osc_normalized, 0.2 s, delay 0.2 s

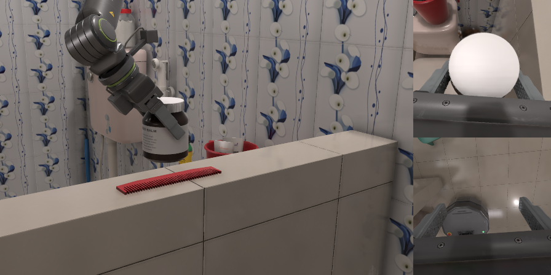R 641 -234 1019, 0 0 -100, 0 -100 0, 110. L 268 592 1038, 5 64 -77, 100 -8 0, 85. Camera 1009 156 1244, -79 56 -26, 58 82 1

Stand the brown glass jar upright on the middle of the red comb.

[0.000, 0.000, 0.000, 0.000, 0.000, 0.000, -1.00, 0.194, -0.117, 0.131, 0.006, -0.010, -0.224, -0.31]
